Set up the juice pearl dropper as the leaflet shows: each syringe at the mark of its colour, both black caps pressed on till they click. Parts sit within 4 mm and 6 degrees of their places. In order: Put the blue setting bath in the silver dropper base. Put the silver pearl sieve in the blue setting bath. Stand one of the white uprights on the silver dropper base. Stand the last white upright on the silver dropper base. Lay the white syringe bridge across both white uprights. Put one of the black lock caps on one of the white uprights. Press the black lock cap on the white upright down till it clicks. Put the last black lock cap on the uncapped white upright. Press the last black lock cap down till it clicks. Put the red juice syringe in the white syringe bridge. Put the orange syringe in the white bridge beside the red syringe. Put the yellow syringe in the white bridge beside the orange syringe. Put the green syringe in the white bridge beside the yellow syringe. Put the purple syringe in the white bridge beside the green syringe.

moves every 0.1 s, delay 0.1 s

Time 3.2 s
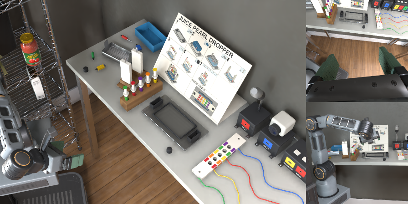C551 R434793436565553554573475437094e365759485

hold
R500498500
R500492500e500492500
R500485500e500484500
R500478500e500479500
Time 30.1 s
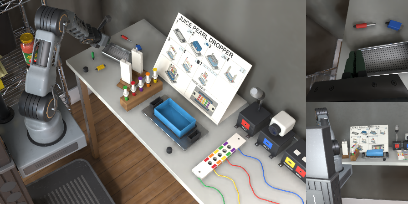C551 R445849629539572558583500444003e408749547

R500481500501499499500
R500465501503498498500
R500452500505496496500
R508448498506497496500
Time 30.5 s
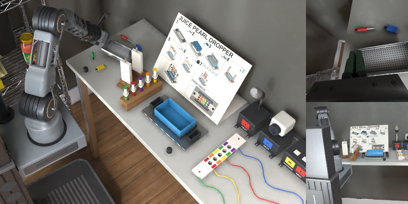C551 R445841629539570560583501445003e407746543

R521450494506499496500
R534459489504501497500
R543467485503503497500
R547474482502504498500
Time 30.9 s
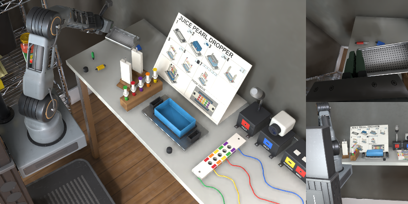C551 R452821627541563566585500447003e406739531

R549479479502505499500
R549482476502505499500
R549485472501505498500
R546487469501505498500
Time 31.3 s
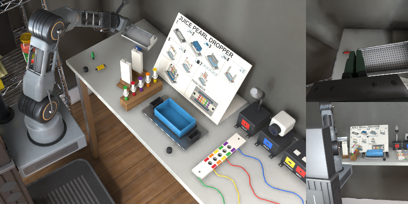C551 R473812618546560565581501441003e411737525

R544488465500505499500
R541490461500505499500
R538493458500505499500
R533495454500505499500
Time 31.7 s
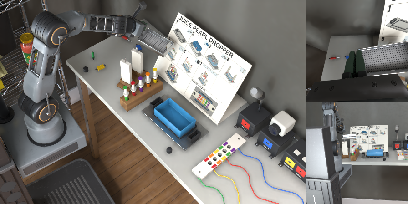C551 R491807604551559562577500436003e414736520

R528496451500505500500
R523497447500505500500
R519500445499505500500
R514501445499505500500
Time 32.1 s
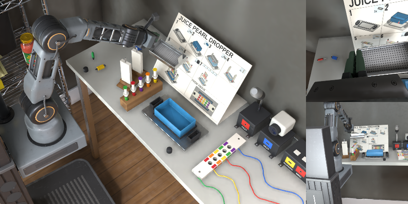C551 R504805583555559559572501431003e415734513

R510503444499505500500
R506506443499505500500
R503508443498506501500
R501513445498506502500
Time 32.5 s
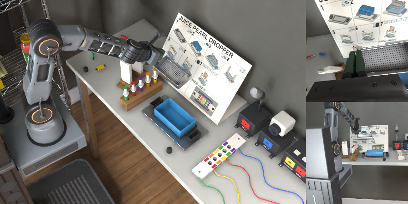C551 R508806559559560554567500426003e412732505

R499519447497505502500
R498530458496502504500
R498543475495499506500
R498547491494496507500
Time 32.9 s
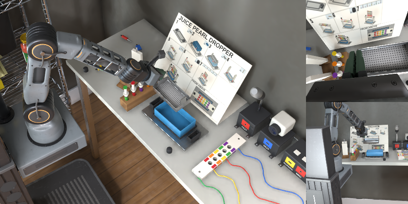C551 R508814538560564548563500422003e412732501

R499539498495495505500
R498525499496497503500
R499511500
hold
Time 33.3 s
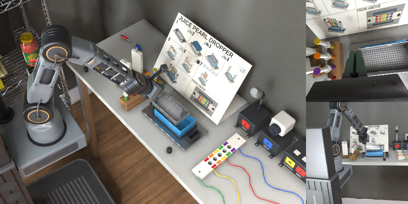C551 R508830535552571547567500425003e422735502

R500499500
hold
R503500499500499500500
R509500497
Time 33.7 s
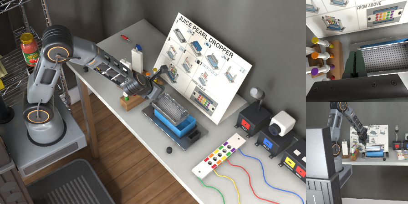C551 R508831535552572546567500425003e423736503

R513503495
R512506495499500499500
R507509497
R503511498
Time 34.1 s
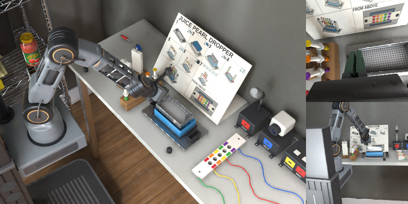C551 R512833534552572546567499426003e426737502

R500516499
R499523500
R500524500
R500518500
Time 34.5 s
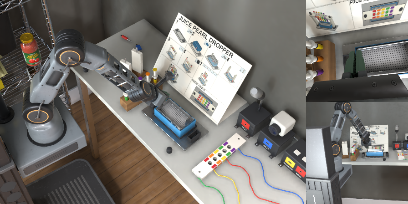C551 R513841534552572546567499426003e432740503

R500510500
R499504500
hold
hold
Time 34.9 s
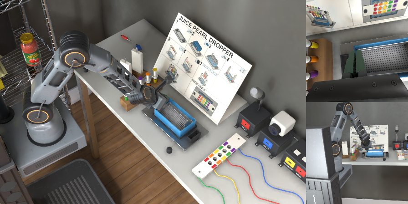C551 R513845534552572546567499426003e435742503

R500501500500500500540
R500501500500500500540
R500501500500500500540
R500501500500500500540
R500501500500500500540
R500500500500500500540
R500499500500500500540
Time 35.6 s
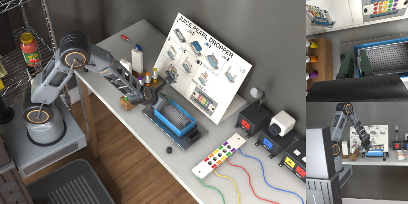C551 R513845534552572546567499426023e435743503

R500500500500500500540
R500500500500500500535
hold
hold
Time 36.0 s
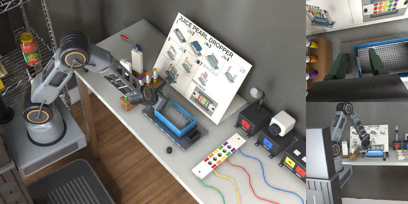C551 R513845534552572546567499426058e435743503

hold
hold
hold
R499492499
R497478497
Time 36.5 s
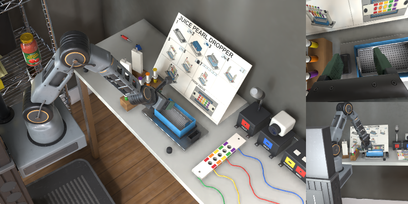C551 R513845534552572546567499426072e435742503

R489466498500499500500
R478459503500497500500
R467460510500495501500
R460466517499494501500
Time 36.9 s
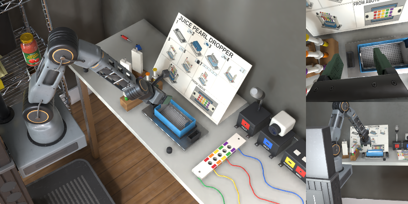C551 R508833533551572547569499427072e424736502

R456474523499494502500
R453480527499494502500
R452485529499494502500
R453489531500493502500
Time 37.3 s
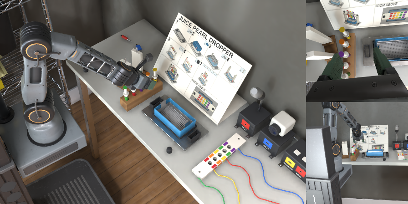C551 R490821542546573550574499433072e404730500

R454493534500493502500
R456498536499494501500
R465504534499496501500
R479510529500497501500
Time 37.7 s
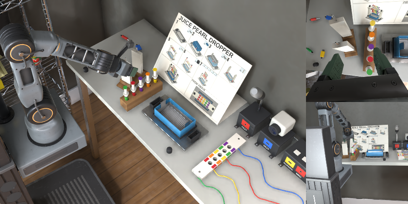C551 R471817555541575553580499440072e391730497

R491511519
R497506509
hold
hold
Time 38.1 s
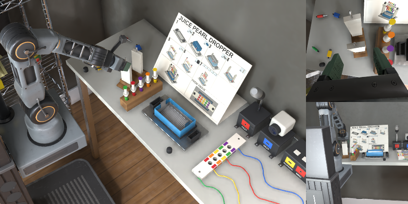C551 R465821564539575554581500442072e394730498

hold
R505509508499500501500
R510517515
R513523518499500501500
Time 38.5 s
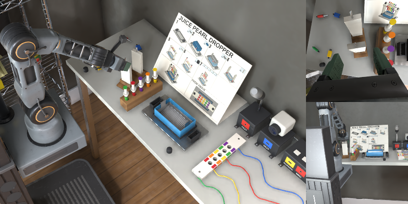C551 R466822565538575554581500442072e395730499

R512521515
R510519513
R508516512
R505509507
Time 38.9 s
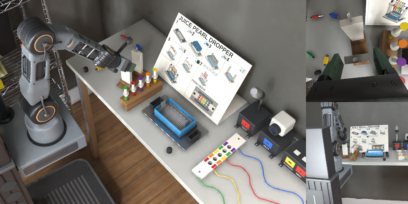C551 R471831572538576553581500442072e407732509

hold
R500499500500501500500
hold
hold
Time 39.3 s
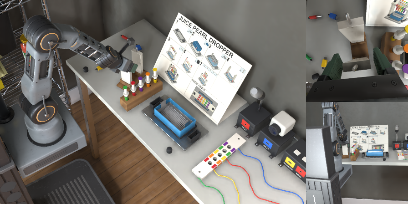C551 R472833574538576553581500441072e409733511

R501500499500500500460
R501500499500500500460
R500500500500500500460
hold
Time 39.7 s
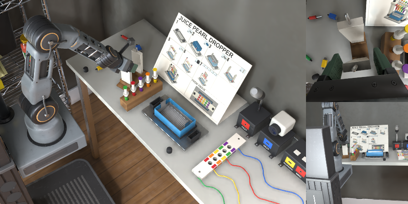C551 R472833573538576553581500441072e409733511

R500500500500500500460
R500500500500500500460
R500500500500500500460
R500500500500500500490
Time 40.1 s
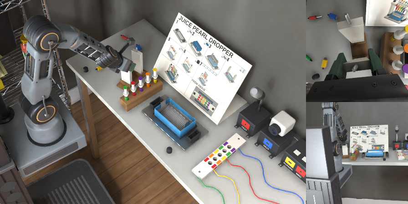C551 R472833574538576553581500441050e409733511

R500498500500500500490
R500489500500500499490
R501479500502500498500
R502470499504504497500
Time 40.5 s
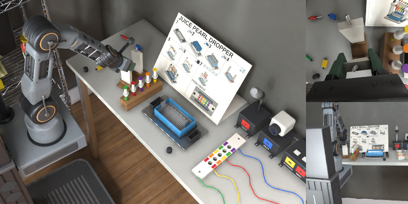C551 R472832574538576553581500441050e408732510

R504464498505508496500
R507464495505513495500
R510466493505516495500
R511470491505517495500
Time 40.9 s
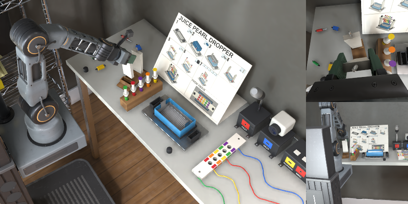C551 R474818572548570552574499433050e400730503

R512472489504518495500
R513473487503519495500
R515474486502518496500
R517476484501518497500
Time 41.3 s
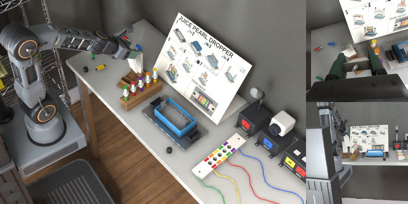C551 R479806568566563542554500416050e394730498

R518479483500519498500
R519484482500519499500
R519488481500519500500
R519495480499519502500
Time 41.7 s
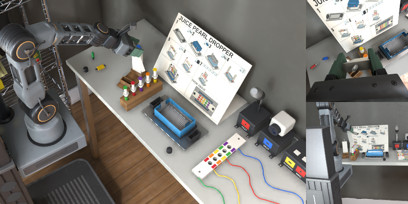C551 R486797561576560523529499404050e393730498

R517500480499519503500
R516506482499519504500
R514510483500519505500
R513513485500518505500
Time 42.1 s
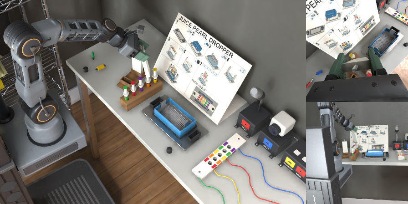C551 R494797553577564501502499400050e398730502

R511514486500518504500
R509515488500519504500
R508516489501519504500
R507516490501518504500
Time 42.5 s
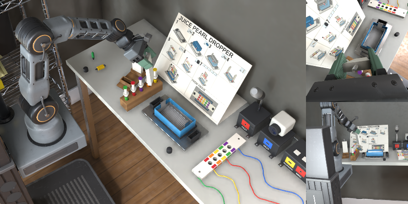C551 R499803547570569481475499403050e405731508

R505516490501519504500
R505518492501519503500
R504520493501518502500
R503523494501518502500
